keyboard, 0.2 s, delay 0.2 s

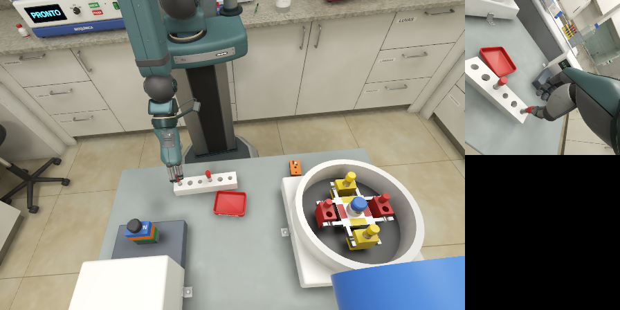R -204 552 364, -14 99 -2, 14 0 -99, 25, tips 15 27 124, 23 67 126, 7 67 126. Base. Camera 669, -7 80 60, 100 8 0

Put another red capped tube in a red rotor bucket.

> a1 f1 x1
